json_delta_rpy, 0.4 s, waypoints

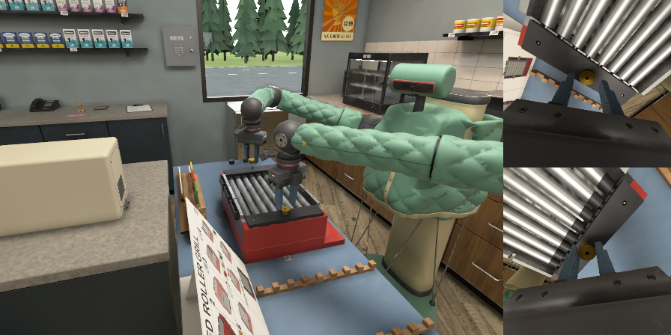R 744 -114 193, 0 0 -100, 75 -66 0, 29. L 738 235 185, 0 0 -100, -93 -36 0, 44. Base. Camera 1038 898 613, -26 -88 -40, -96 28 0

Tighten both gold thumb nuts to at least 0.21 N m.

{"right": {"position": {"x": -0.1, "y": -2.3, "z": -0.7}, "grip": 0.00}, "left": {"position": {"x": 0.1, "y": 0.1, "z": -0.1}}, "base": {"forward": 0.1, "left": 0.0, "turn_left": 0.0}}
